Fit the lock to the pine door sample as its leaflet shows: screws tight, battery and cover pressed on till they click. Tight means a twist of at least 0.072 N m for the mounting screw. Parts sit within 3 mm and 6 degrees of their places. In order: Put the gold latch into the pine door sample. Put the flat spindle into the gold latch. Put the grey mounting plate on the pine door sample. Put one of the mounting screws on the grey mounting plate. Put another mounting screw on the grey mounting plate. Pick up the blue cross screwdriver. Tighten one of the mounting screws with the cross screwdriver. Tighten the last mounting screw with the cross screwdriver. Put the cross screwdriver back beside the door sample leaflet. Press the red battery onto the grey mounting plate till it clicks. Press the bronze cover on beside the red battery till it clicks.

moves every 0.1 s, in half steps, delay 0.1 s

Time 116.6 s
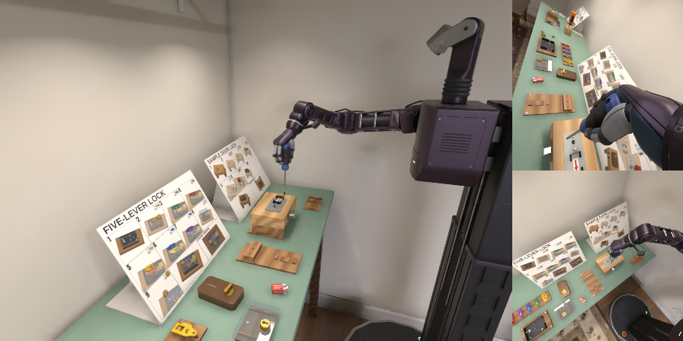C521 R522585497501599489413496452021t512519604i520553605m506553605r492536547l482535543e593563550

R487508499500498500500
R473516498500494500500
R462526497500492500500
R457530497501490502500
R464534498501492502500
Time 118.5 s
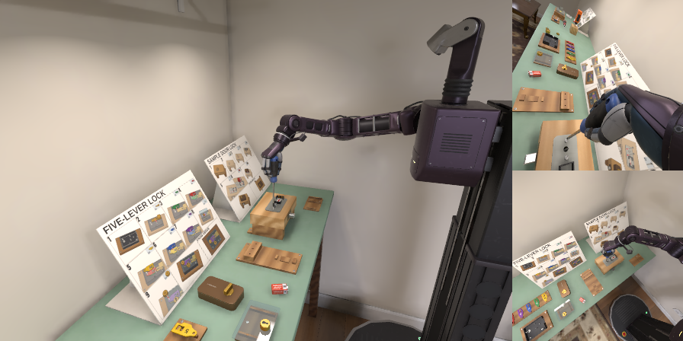C521 R511596498503599489417496445021t512519604i521553605m506553605r492536547l482535543e588567543

R498458494501496502500
R493454494500490500500
R489454494500488500500
R488460497502488499500
R492474497
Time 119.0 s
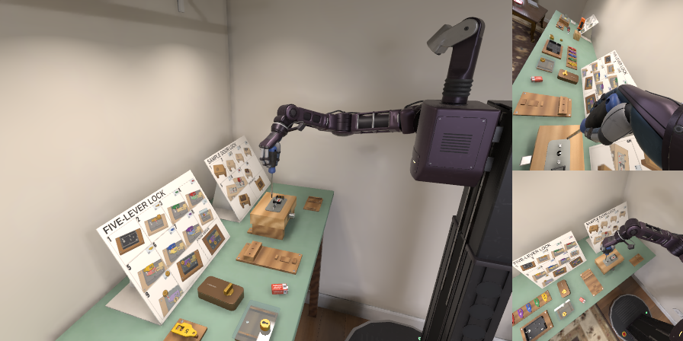C521 R509586497503599489421496439021t512519604i521553605m506553605r492536547l482535543e584561541

R498490496500496500500
hold
hold
B500499501
B499492507
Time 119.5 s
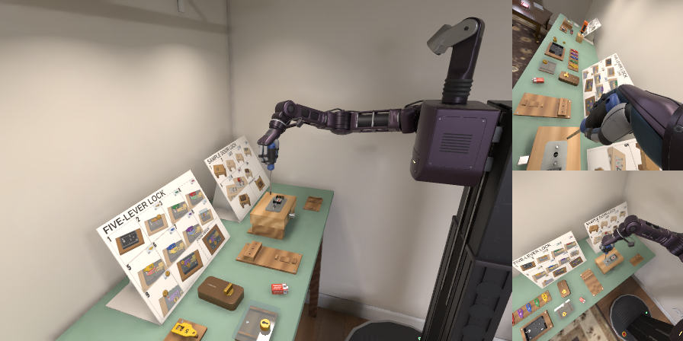C521 R508585497503599489422496437021t512519604i521553605m506553605r492536547l482535543e583560540

B498479518
B497465529
B497455537
B497451541
B497452541
